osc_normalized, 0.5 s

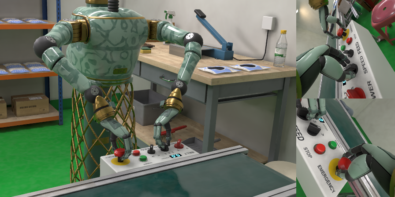R 494 -177 765, 6 2 -100, 94 34 6, 20, tips 15 21 104, 21 55 105, 3 53 104. L 479 -11 767, 29 -1 -96, -33 94 -10, 24, tips 12 -21 105, 18 -57 105, 4 -58 105. Camera 1409 -649 1236, -82 50 -27, 51 86 4

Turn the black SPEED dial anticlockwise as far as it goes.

[-0.005, 0.002, -0.030, 0.000, 0.000, 0.000, 0.58, -0.016, -0.226, 0.097, 0.027, 0.147, 0.059, -0.003, 0.067, 0.027, -0.008, 0.002, 0.005, 0.000, 0.000, 0.000, 0.69, 0.001, -0.044, 0.005, 0.000, 0.026, 0.002, 0.000, 0.026, 0.000]
